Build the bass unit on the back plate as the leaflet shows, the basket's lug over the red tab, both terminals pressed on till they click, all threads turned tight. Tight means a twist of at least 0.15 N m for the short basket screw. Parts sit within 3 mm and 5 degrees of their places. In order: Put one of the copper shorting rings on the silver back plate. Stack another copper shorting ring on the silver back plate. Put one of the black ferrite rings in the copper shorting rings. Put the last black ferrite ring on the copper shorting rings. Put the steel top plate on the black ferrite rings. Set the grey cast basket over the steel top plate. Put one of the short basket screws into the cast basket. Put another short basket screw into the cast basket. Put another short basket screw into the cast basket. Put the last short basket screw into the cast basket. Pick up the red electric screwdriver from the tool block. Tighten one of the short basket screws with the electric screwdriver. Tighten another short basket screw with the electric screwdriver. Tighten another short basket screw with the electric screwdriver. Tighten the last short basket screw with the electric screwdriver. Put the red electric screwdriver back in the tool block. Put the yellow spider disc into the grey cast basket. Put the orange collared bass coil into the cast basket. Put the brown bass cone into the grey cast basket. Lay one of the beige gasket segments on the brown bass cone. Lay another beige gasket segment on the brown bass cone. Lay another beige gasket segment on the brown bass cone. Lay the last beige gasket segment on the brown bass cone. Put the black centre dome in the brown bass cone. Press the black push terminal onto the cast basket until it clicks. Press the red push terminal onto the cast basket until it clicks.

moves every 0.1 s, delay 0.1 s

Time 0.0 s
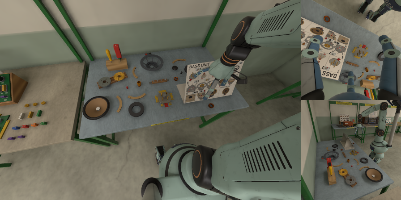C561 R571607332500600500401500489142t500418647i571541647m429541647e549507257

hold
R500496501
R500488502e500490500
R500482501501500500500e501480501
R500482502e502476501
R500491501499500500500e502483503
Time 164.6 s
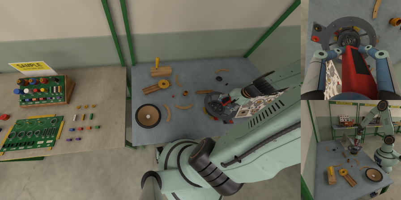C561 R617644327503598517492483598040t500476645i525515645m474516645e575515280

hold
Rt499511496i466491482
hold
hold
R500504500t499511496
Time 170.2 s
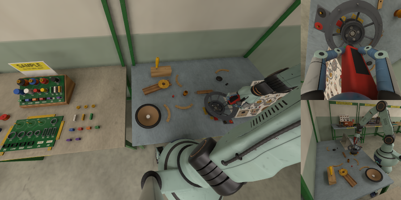C561 R627641328503598517492483598040t500476646i523516646m472515646e578517280

Rt499513495m537487480
R500501499501500501500t498513495
R500503498t498513495
R500504498t498513495
R500504499t498513494
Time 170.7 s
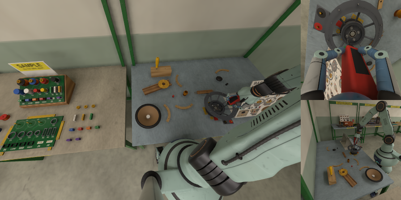C561 R627643328502598518492482598040t500476646i524515646m472515646e579517280

R500504499t498513494m537488479
R500504500t498513495
R500505500t498512495
R500499500t498512495
Rt498512495m536487480
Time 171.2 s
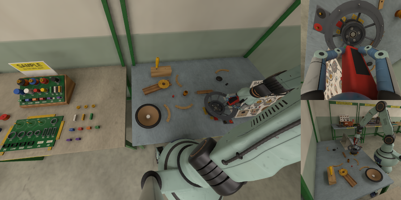C561 R628643327502598518492482598040t500476645i524515646m473516645e580518281

Rt498512495
Rt498512495
Rt498512495i468491483
Rt498512495
R500500500t498512495
R500502500t498512495
R500503500t498512495
Rt498512495
R500503500t498512495
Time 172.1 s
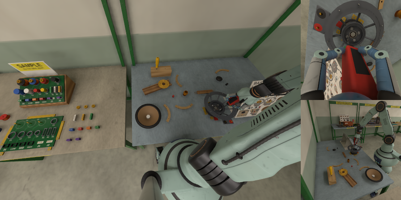C561 R628643327502598518492482598040t500476645i524515646m473516645e580518281

Rt498512495
R500504500t498512495
Rt498512495
Rt498512495
Rt498511495
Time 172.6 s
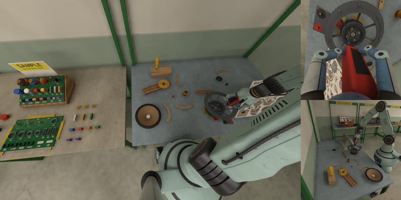C561 R628644327502598518492482598040t500476645i524515646m473516645e580518281

Rt498511495
Rt498511495
R500503501500501501500t498511496m536488480
R500504500t498511496
R500504500500500500500t498511496
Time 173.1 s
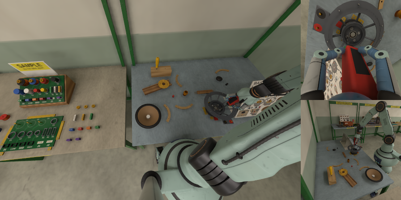C561 R628644328502598518493482598040t500476645i524515646m473516645e580518281

Rt498511496
Rt498511496
Rt498511496
Rt498511496
R500504500t498511496
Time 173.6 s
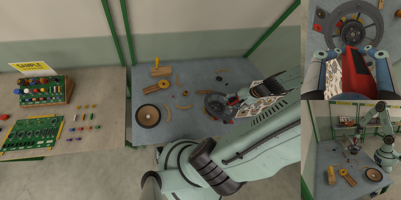C561 R628644328502598518492482598040t500476645i524515646m473516645e580518281

Rt498511496
Rt498511496
R500504500500501500500t498511496
Rt498511496
Rt498511496
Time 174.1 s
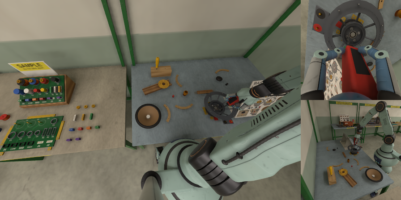C561 R628644328502598519493482598040t500476645i524515646m473516645e580518281

Rt498511496
Rt498511496
Rt498511496
R500504500t498511496
Rt498511496
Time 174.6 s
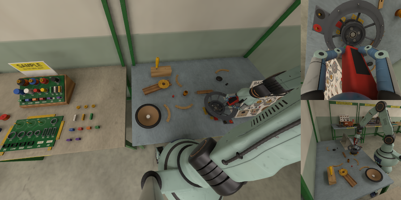C561 R628644328502598519493482598040t500476645i524515646m473516645e580518281

Rt498511496
Rt498511496
Rt498511496m537488480
R500504500t498511496
Rt498511496
